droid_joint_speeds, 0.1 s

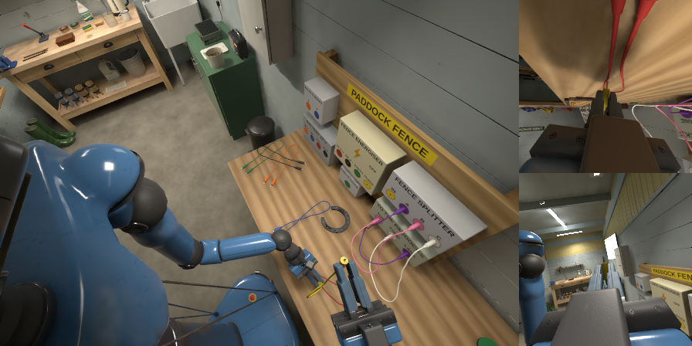R joints 12 0 138 107 -73 -43, 391 -74 558, 18 89 41, 98 -19 -2, 11. L joints -16 -12 98 43 -60 102, 404 -17 45, 27 -70 -66, 96 23 14, 11. Torso joints 803. Base. Camera 277 -117 1024, 12 55 -83, 89 -42 -15

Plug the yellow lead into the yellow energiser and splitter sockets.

[-0.25, 0.06, -0.10, -0.84, -0.18, 0.50, 0.99, 0.15, -0.12, 0.57, -0.25, -0.28, -0.62, 1.00, 0.000, 0.000, 0.000, 0.00]
